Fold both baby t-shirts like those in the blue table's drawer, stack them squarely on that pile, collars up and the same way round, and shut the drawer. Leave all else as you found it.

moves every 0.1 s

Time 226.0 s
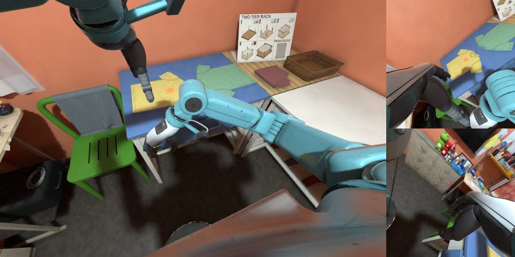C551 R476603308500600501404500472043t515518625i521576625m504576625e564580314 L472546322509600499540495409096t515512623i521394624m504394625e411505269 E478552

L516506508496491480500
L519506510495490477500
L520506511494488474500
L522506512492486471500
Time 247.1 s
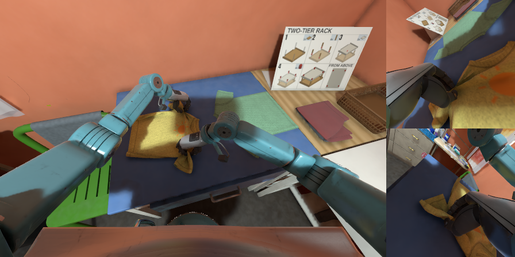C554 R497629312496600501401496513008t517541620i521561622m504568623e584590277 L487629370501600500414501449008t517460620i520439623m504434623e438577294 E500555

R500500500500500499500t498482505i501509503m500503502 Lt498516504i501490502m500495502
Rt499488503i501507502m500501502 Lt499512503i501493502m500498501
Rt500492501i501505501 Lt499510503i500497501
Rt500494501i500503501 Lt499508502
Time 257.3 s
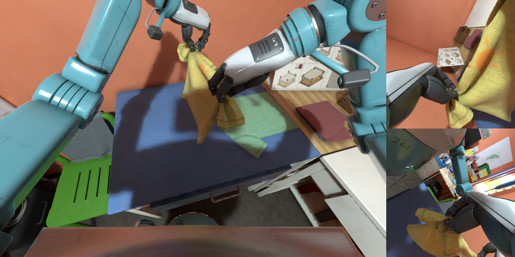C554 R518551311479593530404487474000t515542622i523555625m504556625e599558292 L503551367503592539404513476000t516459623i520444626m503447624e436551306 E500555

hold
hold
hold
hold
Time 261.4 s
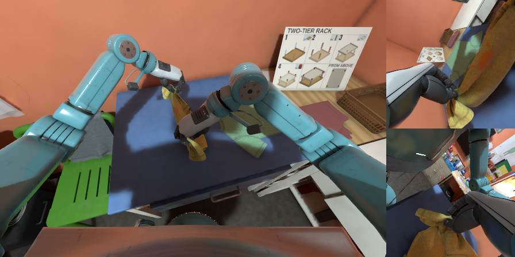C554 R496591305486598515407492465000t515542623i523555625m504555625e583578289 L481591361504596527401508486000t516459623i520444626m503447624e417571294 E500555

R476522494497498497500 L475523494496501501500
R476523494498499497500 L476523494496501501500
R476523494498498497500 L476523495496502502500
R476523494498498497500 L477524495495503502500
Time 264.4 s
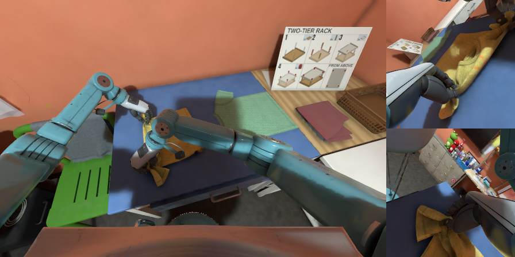C554 R459625296500600500410500455000t515542623i523555625m504555625e547582289 L445626352500600500400500495000t517459624i522444626m504448624e406576285 E500555

Rt501501498i498502498m500507499 Lt499498498i499500498m500490501
Rt500479502i499518500m500514500 Lt499520501i502483500m500480502
Rt501473503i500522501m500519501 Lt499526501i503480500m501476502
Rt500475502i500520501m500517501 Lt499525501i502480500m500482501
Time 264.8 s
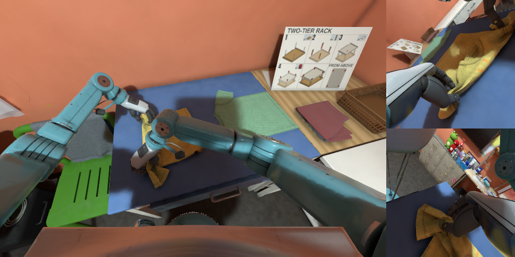C554 R459625296500600500410500455018t515532623i521565625m504565625e547582289 L445626352500600500400500495019t516468624i520435625m504434625e406576285 E500555

Rt500489500i500508500m500510500 Lt500512500i501491500m500492500
Rm500503500 Lt500503500i501498500m500499500
hold
Rt500501500 Lt500499500
Rt500501500
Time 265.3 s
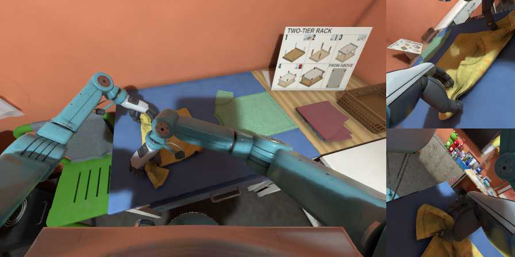C554 R459625296500600500410500455048t515515624i521578625m504578625e547582289 L445626352500600500400500495047t515485624i521422626m504422626e406576285 E500555

R498492499e500494505 L498492499
R496481499500501500500e500486511 L496481499500499500500
R494473499500502500500e500479515 L494473499500498500500
R495472499500503500500e501477516 L494472498500497500500
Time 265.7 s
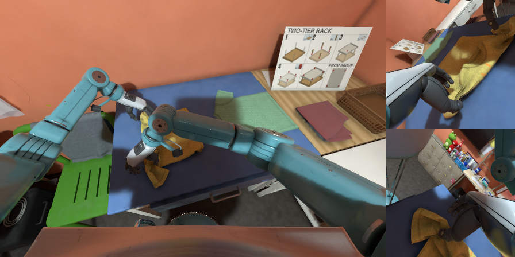C554 R458620296500600500410500456047t515516624i521578625m504578625e547577293 L444621352500600500400500494047t515484624i521422626m504422626e403575285 E500555

R508477502500507500500e514485513 L493477497500497500500
R526484507500514500500e533495507 L491484494499496500500
R538489510499518500500e545501502 L490488492499495500500
R541490511499519500500 L489489491500495500500
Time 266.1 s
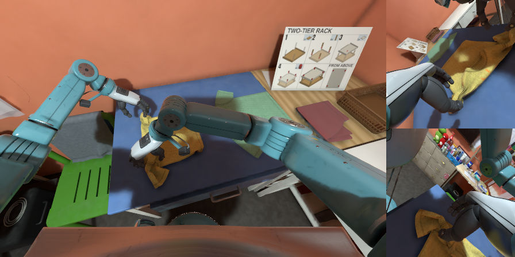C554 R466611298500600500404500473047t515516624i521578625m504578625e558574296 L440611349500600500401500488047t515484624i521422626m504422626e398573282 E500555

R541490511500519500500 L489490491500495500500
R540490511500519500500e541506492 L488490492500495500500
R541490511500519500500e539505489 L489490492500495500500
R541490511499519499500 L489490491500495500500
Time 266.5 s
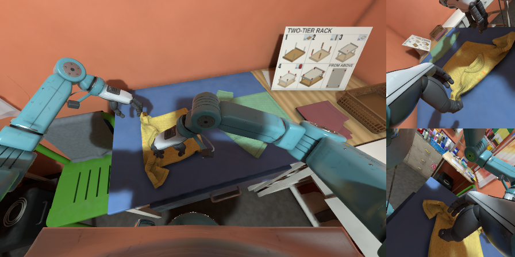C554 R483607302499600500400499500047t515516624i521578625m504578625e576575293 L435607346500600500402500481047t515484624i521422626m504422626e393573278 E500555

R541490511500518499500 L489489491500495499500
R540491511500518500500 L489491491499495499500
R540490511500519500500 L489490492499495500500
R541490511500519499500 L489490492500495501500
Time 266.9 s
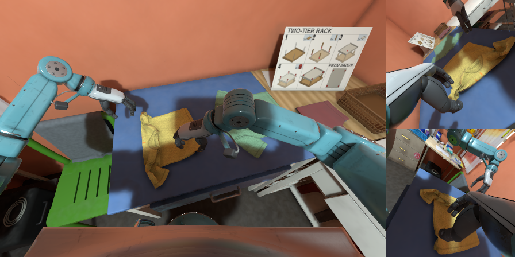C554 R500603307499600500404499527047t515516624i521578625m504578625e592574287 L430603342500600500404500473047t515484624i521422626m504422626e388572273 E500555

R541490511499519499500 L489490491500495500500
R540490511499519500500 L489490492500495500500
R528493508500513500500 L492493494500496500500
R513497504
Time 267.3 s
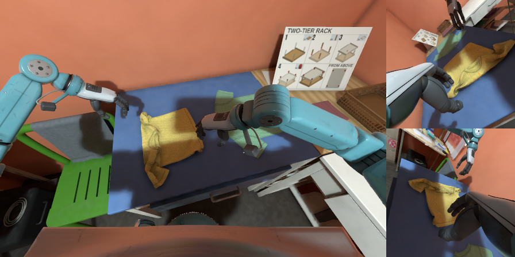C554 R515599311499600500413499550047t515516624i521578625m504578625e604571281 L426599339500600500406500467047t515484624i521422626m504422626e383570269 E500555

R502500501500501499500
hold
hold
L515504495498501505500t500496500i500504500m500504500
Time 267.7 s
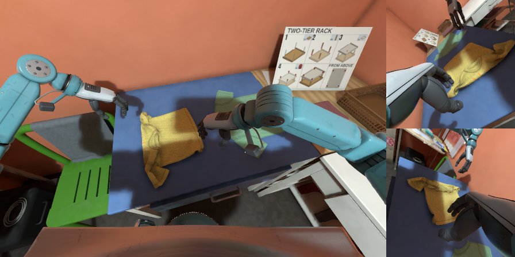C554 R516599311500600500414500551047t515516624i521578625m504578625e604570281 L426599339500600500406500467047t515484624i521422626m504422626e383570269 E500555

L531509491496501510500t500495500i500505500m500506500
L539512489496501513500t500495500i500505500m500506500
L539512488496501513500t500496500i500504500
L538512488496502513500t500497499m500502499
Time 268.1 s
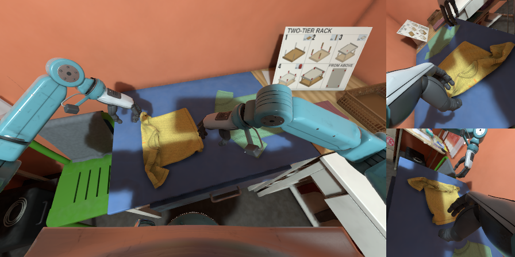C554 R516599311500600500414500550047t515516624i521578625m504578625e604570281 L439603334484599495407483468036t515479624i521428626m504429626e389572274 E500555

L538512488496502512500t501489498i500508499m500504499
L538512489496501512500t500499500i500502500m500501500
L539513488495501513500i500499500m500499500
L538513488495502513500
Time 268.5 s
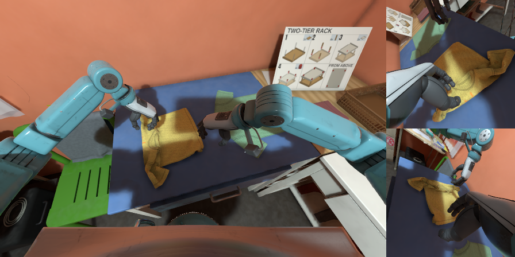C554 R516599311500600500414500550047t515516624i521578625m504578625e604570281 L454608329466593489411464472029t515475624i521431625m504431625e400575283 E500555

L536513489496502512500
L523515493498501507500
L509519497
L501521500
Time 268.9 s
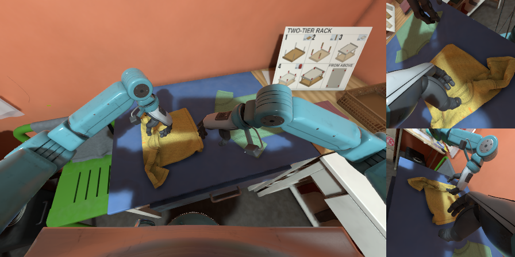C554 R516599311500600500414500550047t515516624i521578625m504578625e604570281 L464615326455588487415453475032t515477624i521430625m504429625e410577287 E500555

L501521500
L501520500500500500500
L500519500
L496513499
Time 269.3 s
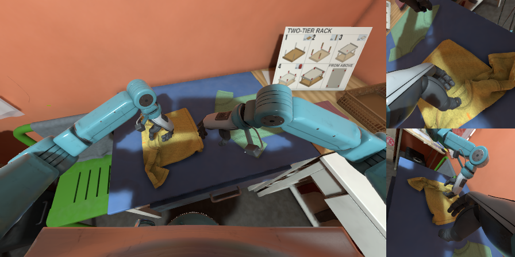C554 R516599311500600500414500550047t515516624i521578625m504578625e604570281 L464623326455588486415453475032t515477624i521430625m504429625e410580285 E500555

L493505498
L490501498
L490501498
L494501498
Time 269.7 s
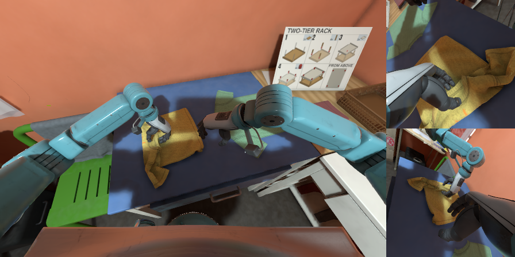C554 R516599311500600500414500550047t515516624i521578625m504578625e604570281 L461625325455588487415453475032t515477624i521430625m504429625e407580283 E500555

hold
hold
hold
L498500500t500498500i500501500
L496500499t500493499i500504499m500502500
